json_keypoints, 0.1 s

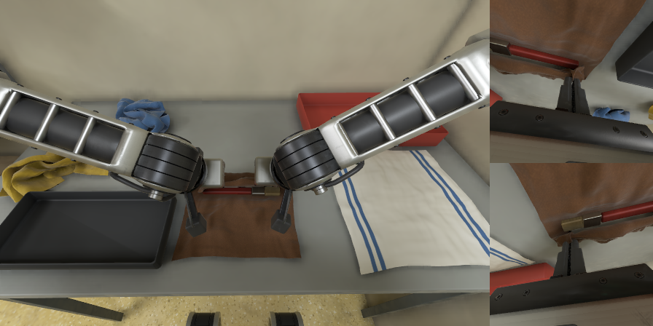R 398 -73 50, 52 0 -85, 0 100 0, 2. L 393 91 50, 52 0 -85, 0 100 -1, 2. Base. Head 0 49. Camera 118 0 417, 66 0 -75, 0 -100 0
{"right": {"points": [335.4, -73.5, 151.9, 398.3, -84.0, 49.7, 398.3, -62.1, 49.8]}, "left": {"points": [330.0, 91.9, 152.4, 392.9, 102.4, 50.1, 393.0, 80.2, 50.3]}, "base": [0.0, 0.0, 0.000], "head": [-0.001, 0.850]}

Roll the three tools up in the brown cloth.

{"right": {"points": [323.6, -73.5, 139.8, 390.9, -84.4, 40.4, 390.8, -61.6, 40.5]}, "left": {"points": [318.2, 90.9, 140.2, 385.5, 103.0, 40.9, 385.5, 79.4, 40.9]}, "base": [-0.2, 0.0, 0.000], "head": [-0.001, 0.853]}
